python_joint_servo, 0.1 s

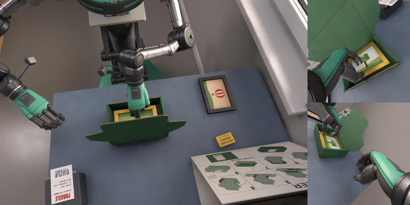R joints 50 66 -35 102 96 -49 -26, 567 -244 972, 24 23 -94, 66 67 34, 29, tips 15 25 124, 21 69 125, 4 69 125, -12 70 121, -28 72 109. L joints 56 14 -43 100 21 -100 45, 552 34 918, -8 -1 -100, -100 1 8, 25, tips 15 -24 125, 24 -64 126, 6 -64 125, -10 -42 58, -22 -41 53. Torso joints 226. Base. Camera 844 66 1626, -40 6 -92, 15 99 0
right.servo_j([0.867, 1.159, -0.606, 1.788, 1.674, -0.859, -0.450])
right.gripper.move(0.029)
right.move_thumb(0.015, 0.025, 0.124)
right.move_index(0.021, 0.069, 0.125)
right.move_middle(0.004, 0.069, 0.125)
right.move_ring(-0.012, 0.070, 0.121)
right.move_little(-0.028, 0.072, 0.109)
left.servo_j([0.971, 0.248, -0.744, 1.741, 0.369, -1.752, 0.778])
left.gripper.move(0.025)
left.move_thumb(0.015, -0.024, 0.125)
left.move_index(0.024, -0.064, 0.126)
left.move_middle(0.006, -0.064, 0.125)
left.move_ring(-0.010, -0.042, 0.058)
left.move_little(-0.022, -0.041, 0.053)
torso.move(0.226)
base.move(0.000, 0.000, 0.000)

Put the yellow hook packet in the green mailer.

right.move_thumb(0.015, 0.025, 0.125)
right.move_index(0.021, 0.069, 0.126)
right.move_little(-0.028, 0.071, 0.109)
left.servo_j([0.948, 0.293, -0.769, 1.846, 0.270, -1.679, 0.813])
left.gripper.move(0.022)
left.move_thumb(0.015, -0.028, 0.125)
left.move_index(0.024, -0.065, 0.126)
left.move_middle(0.006, -0.065, 0.125)
left.move_ring(-0.010, -0.040, 0.063)
left.move_little(-0.021, -0.040, 0.057)
